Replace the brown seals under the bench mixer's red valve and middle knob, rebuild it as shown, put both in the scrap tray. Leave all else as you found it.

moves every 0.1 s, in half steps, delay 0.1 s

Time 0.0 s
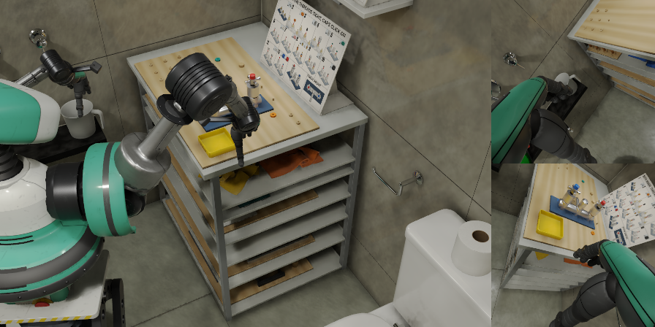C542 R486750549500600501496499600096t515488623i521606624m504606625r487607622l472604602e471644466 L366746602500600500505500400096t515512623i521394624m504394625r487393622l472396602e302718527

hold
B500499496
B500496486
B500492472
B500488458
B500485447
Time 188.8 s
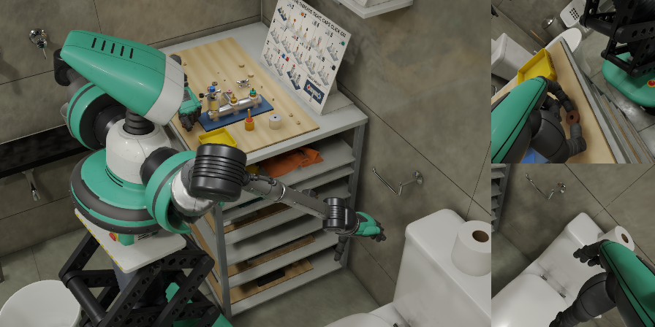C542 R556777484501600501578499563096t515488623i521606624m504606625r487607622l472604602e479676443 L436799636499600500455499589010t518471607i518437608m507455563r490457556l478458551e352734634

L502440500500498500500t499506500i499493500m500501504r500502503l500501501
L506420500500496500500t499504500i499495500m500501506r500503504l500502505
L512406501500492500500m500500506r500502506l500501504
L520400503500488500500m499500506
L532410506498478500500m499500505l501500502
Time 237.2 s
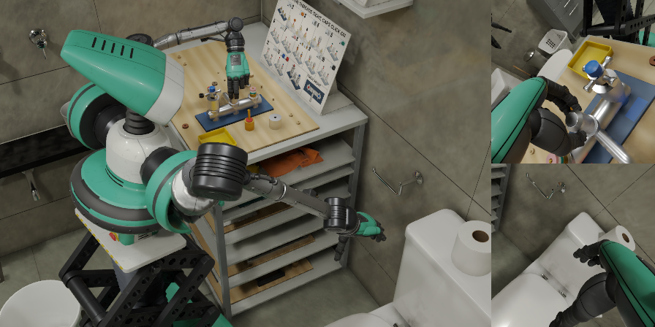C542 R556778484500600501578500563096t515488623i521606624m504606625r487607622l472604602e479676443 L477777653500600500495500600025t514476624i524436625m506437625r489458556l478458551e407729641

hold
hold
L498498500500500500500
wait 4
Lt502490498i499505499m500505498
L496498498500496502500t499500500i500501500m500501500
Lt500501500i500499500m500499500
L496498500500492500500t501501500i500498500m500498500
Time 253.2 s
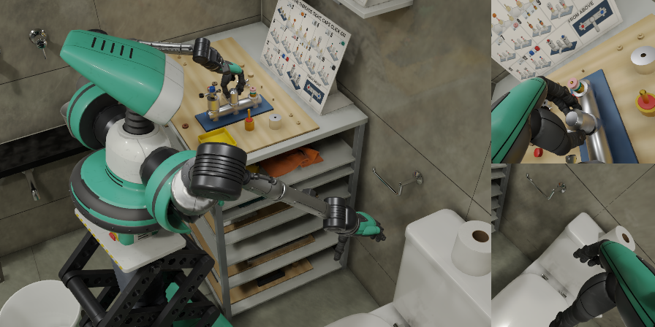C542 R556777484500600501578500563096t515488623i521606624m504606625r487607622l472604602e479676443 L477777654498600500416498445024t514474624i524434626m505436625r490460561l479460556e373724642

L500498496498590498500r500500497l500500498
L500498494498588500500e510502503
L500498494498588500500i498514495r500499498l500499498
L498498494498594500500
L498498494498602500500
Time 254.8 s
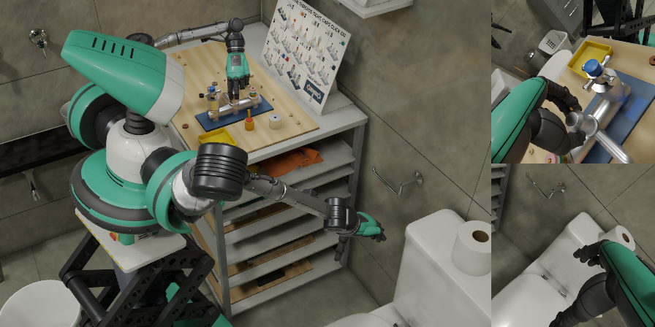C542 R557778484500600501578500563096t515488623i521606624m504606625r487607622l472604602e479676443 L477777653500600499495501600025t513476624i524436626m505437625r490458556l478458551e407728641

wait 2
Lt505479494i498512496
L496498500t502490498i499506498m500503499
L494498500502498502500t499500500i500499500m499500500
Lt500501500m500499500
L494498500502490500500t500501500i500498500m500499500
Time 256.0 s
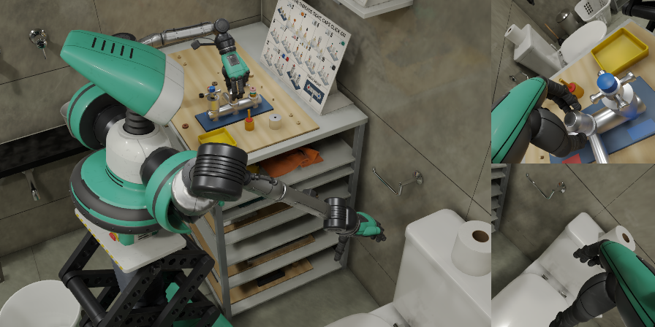C542 R556778484500600501578500563096t515488623i521606624m504606625r487607622l472604602e479676443 L477777653498600501444499583033t513480625i524432626m506432625r490457556l478458551e391728643

L500498500500392498500m500501500e417488489
L500498500500398498500
L500498500502406496500
L500500500502410498500m500501500
L500498500500412498500m500502500
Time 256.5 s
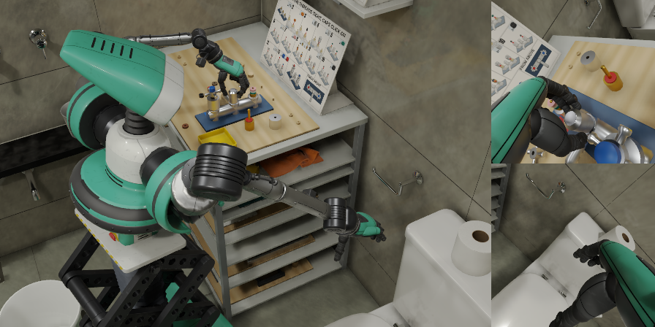C542 R556778484500600501578500563096t515488623i521606624m504606625r487607622l472604602e479676443 L477777654498600500400498500033t513479625i524431626m506431625r490457556l478458551e371726641

L500498500500410498500
L500498502502404500500e532482506
L500498502502398500500
L498500500502394500500m500501499
L498500500502394502500e587476507
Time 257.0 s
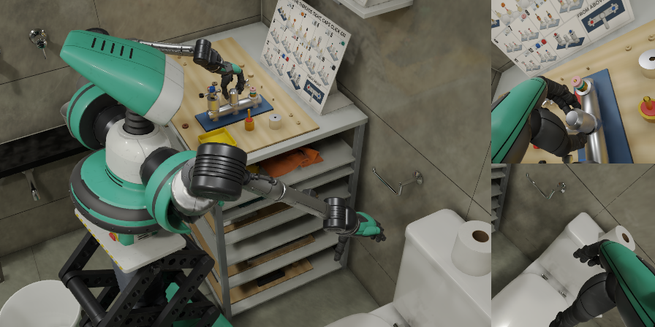C542 R556778484500600501578500563096t515488623i521606624m504606625r487607622l472604602e479676443 L477777654500600499436499423032t513479625i524431626m506433625r490457556l478458551e376723642

L500498500502426502500t501499500i500498500m500498500r500502503l501502502
L502498500502470502500m500497501r500501503l500501503
Lt501498500i500499500r500502506l500502506
L498498500r500501505
Li499504499m500501500r500501506l501501505
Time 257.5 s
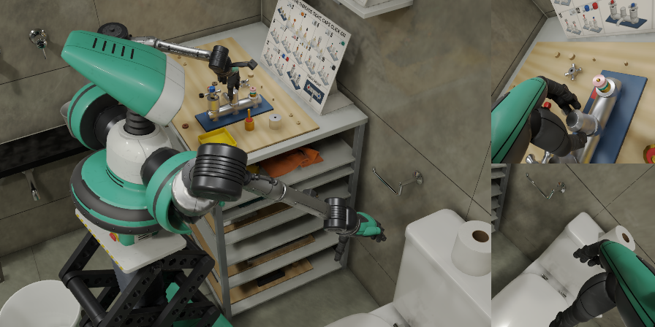C542 R556778484500600501578500563096t515488623i521606624m504606625r487607622l472604602e479676443 L476777654500600500484500401034t514478625i524429626m506431625r490459560l478460555e388719643

Li499507499m500505500
Li500506500
Li500501500m500505500
Li500499500m500505500
Lm500505500
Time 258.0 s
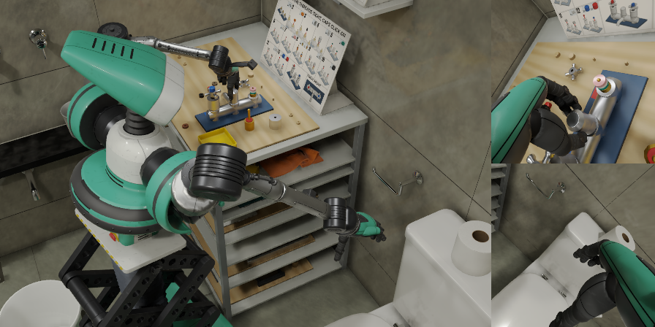C542 R556777484500600501578499563096t515488623i521606624m504606625r487607622l472604602e479676443 L476777654499600500484500401028t514478625i524434626m506436625r490460566l479461560e388719642

L500500500500504500500t501495499i500502499m500501499
L502500498500538500500t501487498i499506499m500503498r500500498l500500498
L502500498500582500500t502480495i499509498m500507497r500500497l500500497e430512498
L500500498498602498500t502480495i499510498m500509497r500500497l501500497
L500500496498606498500t501484496i499508498m500507497r500500497l501499497
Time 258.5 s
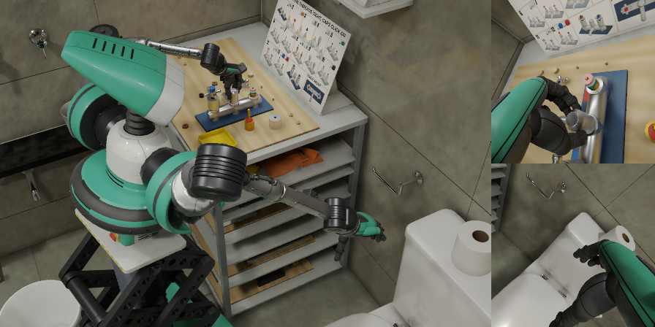C542 R556778484500600501578500563096t515488623i521606624m504606625r487607622l472604602e479676443 L477777654499600500447499415025t515475624i524434626m506437625r490460564l479461557e381721642

L502500496500600498500t501483495i498510497m500509496r500500497
L502500496500594498500t501481495i498512497m500510496r500500497l500500498e472510494
L500498494498590500500r500500497l500500498
L500498494498588500500l500500498
L500500494498588500500m499511495r500499497l500499498
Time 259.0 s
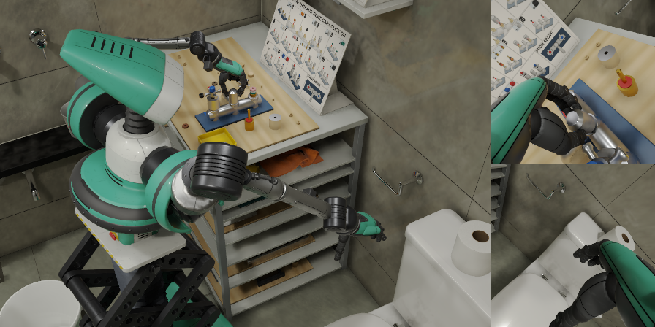C542 R556777484500600501578500563096t515488623i521606624m504606625r487607622l472604602e479675443 L477777654499600501401499489025t515474624i524434626m506436625r490460559l479460554e370725641

L498500494498596500500l500499498
L498500494498604500500
L498500494498610502500r499499499l500499499
L496500494498612502500
L496498496498612502500
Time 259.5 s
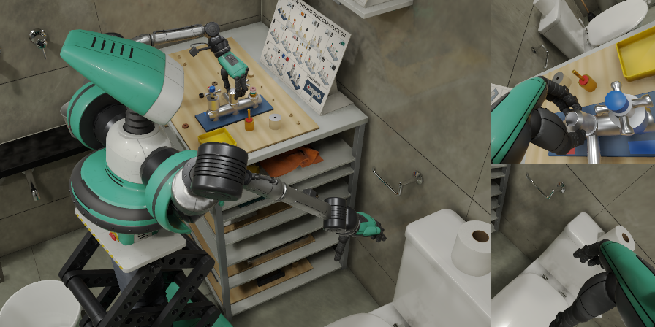C542 R557778484500600501578500563096t515488623i521606624m504606625r487607622l472604602e479676443 L477777654500600501434499575024t514475624i524434626m505437625r490458556l478459551e384728643

L496498496498610502500r500498499e613494487
L496498496498578502500
L496498498500532502500
hold
hold
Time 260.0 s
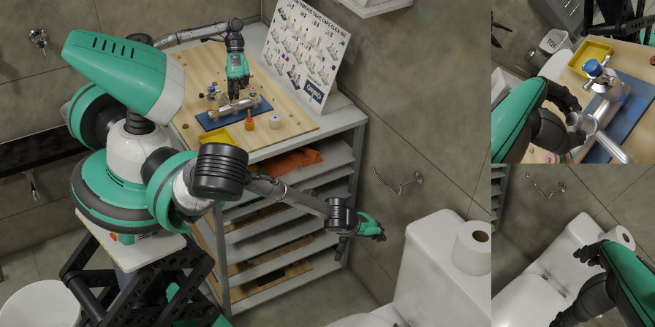C542 R557778484500600501578500563096t515488623i521606624m504606625r487607622l472604602e479676443 L477777653500600500494500600025t514475625i524435626m505437625r490457556l478458551e406728641

L498498500500500500500
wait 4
L498498500500500500500
Li498510496m501509496
hold
hold
L496498498t502488497i499507498m500506498
L496498498502498502500t500498500i500501500m500501500
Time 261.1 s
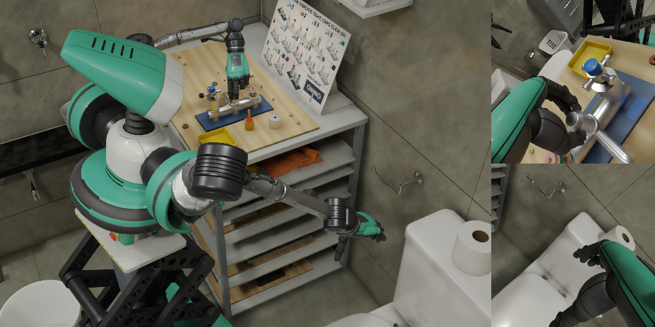C542 R557778484500600501578500563096t515488623i521606624m504606625r487607622l472604602e479676443 L477777653500600499495501600025t514475625i524435625m506437625r490457556l478458551e407728641

Lt500501500i500499500m500499500
L496498500500492500500t500501500i500498500m500499500
L496500500500454500500t500501500i500498500m500498500
L498500500500412500500t500502499i500497500m500498499
L498498502500392500500m499498499e388496509
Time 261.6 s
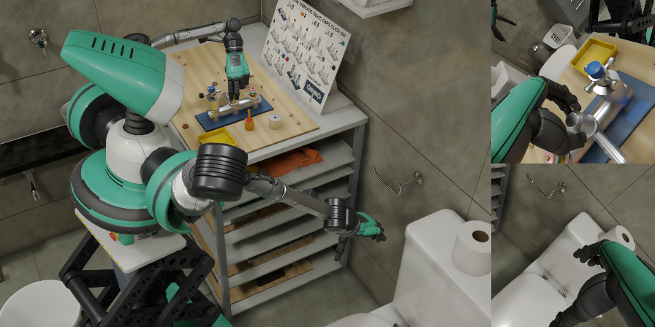C542 R557778484500600501578500563096t515488623i521606624m504606625r487607622l472604602e479676443 L477777653499600500480500598030t513478625i524433625m506434626r490457556l478458551e402729642

L498498502500388498500t501501500m499499499
L500498500502390498500t501500500
L502498500502392498500e417488489
L502498500500400498500t500499500
L500498500500406496500
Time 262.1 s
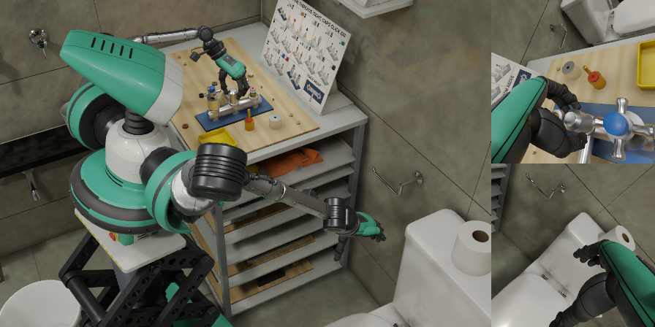C542 R556778484500600501578500563096t515488623i521606624m504606625r487607622l472604602e479676443 L477777654498600501406498535034t514479624i524430625m505432625r490457556l478458551e376727642

L500498500502410498500
L500496500502412498500m501501500
L500498500502410498500
L500498502502404500500e530482506
L500500502502398500500
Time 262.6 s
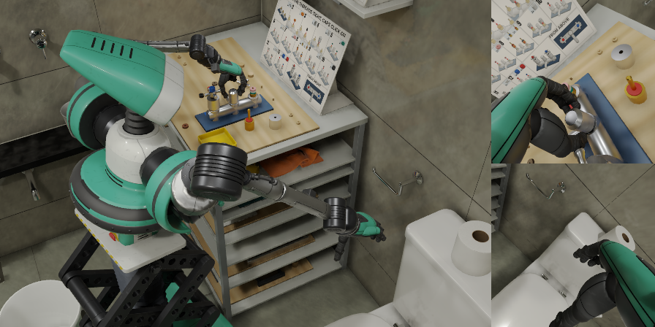C542 R556777484500600501578499563096t515488623i521606624m504606625r487607622l472604602e479676443 L477777654499600500412499452033t514479624i524430625m506432625r490457556l478458551e370725641

L500498502502392500500
L500498500502394500500m500498500r500502502l500501502e587476507
L500498500502426502500t501499500r500501504l500501503
L500498500502470502500t501498500m500498501r500502507l501503504
Ll501501505
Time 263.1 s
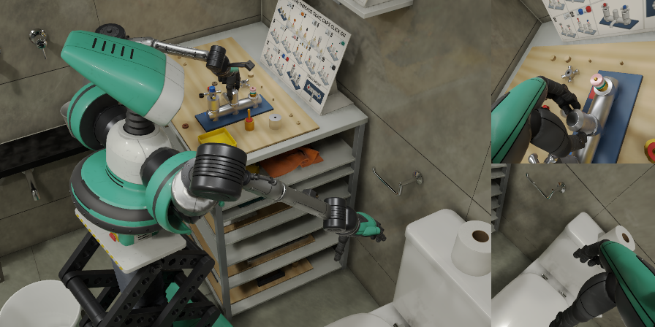C542 R556778484500600501578500563096t515488623i521606624m504606625r487607622l472604602e479676443 L476777654500600500482500402033t514479624i524430625m506431625r490458558l478459553e387720643

Lr500501504
Lt501499500i500501500m500502500r500501504l500500504
Li500505500m500506500
hold
Li500505500m500506500
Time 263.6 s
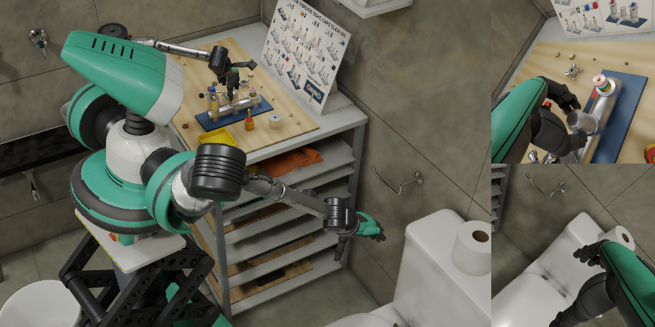C542 R556777484500600501578499563096t515488623i521606624m504606625r487607622l472604602e479676443 L476777654499600500484500401031t515478624i524432625m506432626r490460566l478461559e388720643

Li499500500m500506500
Lt500499500i499501500m500501500
L500500498500504500500t501486497i499507498m500505497r500499499l500500499
L502500498500538500500t502473492i499513496m499511494r500500497l501500497
L502500498498580500500t503471491i498515495m499513494
L502498498498604500500i498515495m499513494r500500497l501499497e417518493
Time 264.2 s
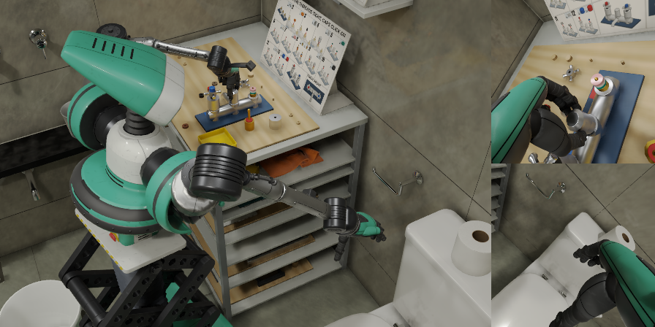C542 R556778484500600501578500563096t515488623i521606624m504606625r487607622l472604602e479676443 L476777654499600500473500404025t514476624i524435625m506438625r490460565l479461558e385721643

L502498496500608498500t504472491i498516495m500514494r500500497
L502498496500594498500t504468489i497519494m500516493r500500497l500500498
L502498494500574498500t504465486i497521493m500517492r500500497l500500498
L501498492498564498500t503464484i497522491m500517491r500500497l500500498
L501498492498564500500t501464484i497523491r500499497l500499498e498500500
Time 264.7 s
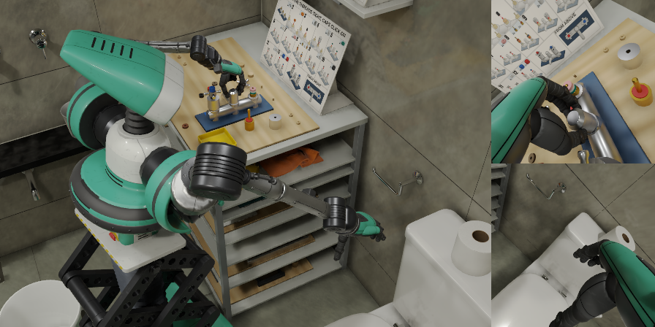C542 R556777485500600501578500563096t515488623i521606624m504606625r487607622l472604602e479676443 L477777655499600501409499459023t517474624i524434626m505439625r490460560l479460554e370725641

L501498490498564500500t500464485l500499498e508496501
L501498488498562500500
L501498486498550500500t498465485m500516492r499499499l500499499
L499496484498534500500
L498496496500492500500t494464485i496525491m500512494r500499499l500499499
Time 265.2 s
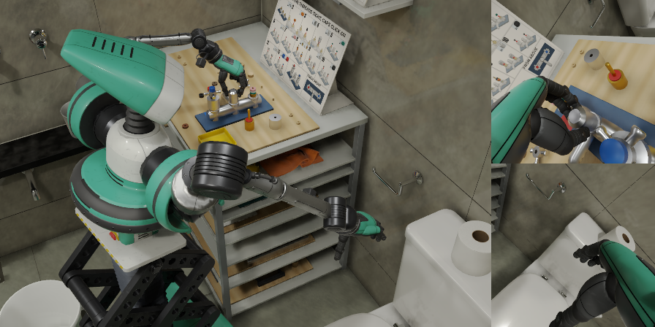C542 R557778485500600500578500563096t515488623i521606624m504606625r487607622l472604602e479676443 L477778656500600501401500511022t522474624i525433626m506442624r490459557l478459552e372726641

Lt501465485i496522492m499514492r500499499
Lt507463483i495525491m498514493r500498499
L497498488498500502500t514473488i495528490m498513494
Lt511472487i497526491m499511495
L497492488t511473488i498525491m499508496
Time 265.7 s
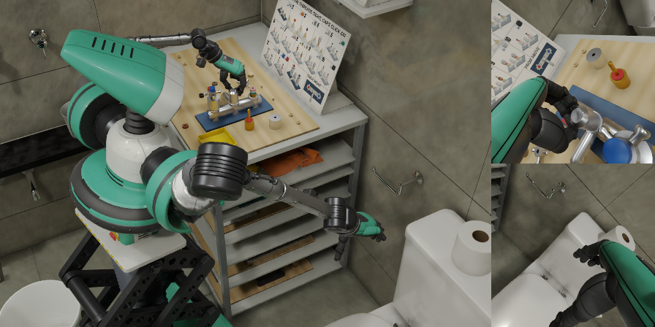C542 R557778485500600500578500563096t515488623i521606624m504606625r487607622l472604602e479676443 L478777657501600502400501507005t507462621i522435626m506451621r490457556l478458551e371726641

L493478486t510484494i499517494m499502498r500502502l500501501
L493462486t509500501i500506498m500492502r500502504l501502505
L493450486t509511504i501501499m501486504r500502509l501502507
L493454486t509513505i500501499m501488504
L496478494m501493502l500501504
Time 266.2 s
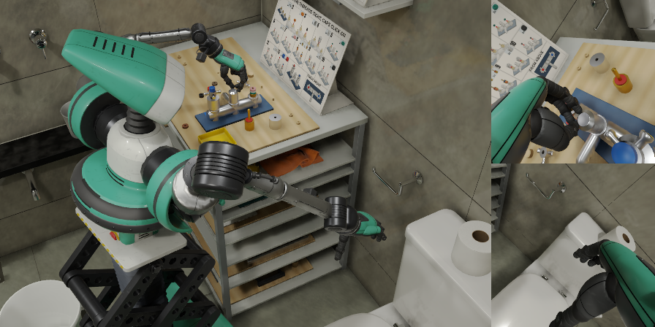C542 R557778485500600500578500563096t515488623i521606624m504606625r487607622l472604602e479676443 L478771656500600501400500507006t513462622i523439625m506443624r490459561l479460555e371725641

Lt500503501r500500502l500500502
L502502502l500500501
hold
hold
hold
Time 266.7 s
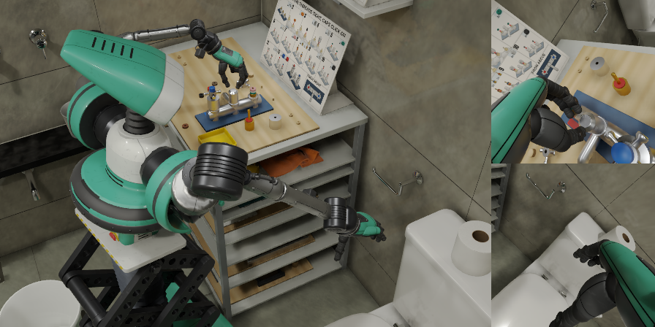C542 R557778484500600501578500563096t515488623i521606624m504606625r487607622l472604602e479676443 L477769655500600501400500507019t515471625i524437625m507436626r490460566l478461559e371725641

L500498498
hold
L500498500
hold
hold
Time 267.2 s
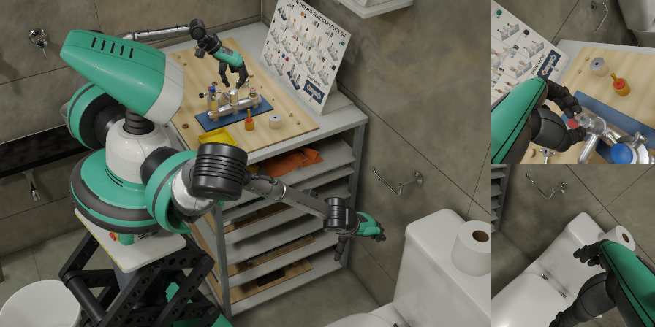C542 R556778484500600501578500563096t515488623i521606624m504606625r487607622l472604602e479676443 L477768655500600501400500507019t515471625i524437625m507436626r490460566l478461559e372724641

Li500499500
Lt500506500i500494500m500494500
Lt500508500i500491500m500492500
hold
hold
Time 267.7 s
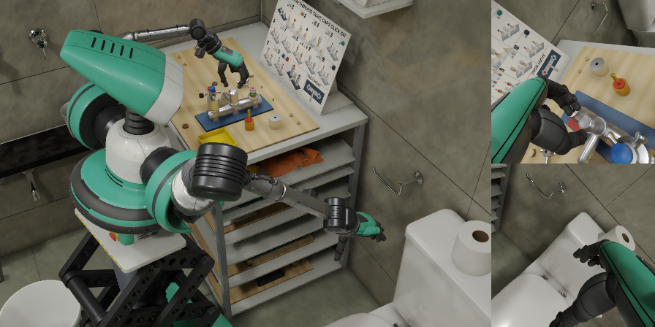C542 R556778484500600501578500563096t515488623i521606624m504606625r487607622l472604602e479676443 L477768655500600501400500507032t515477625i524430625m507430626r490460566l478461559e372724641

L500502498
L502516494
L501530492
L502536496
L500536498
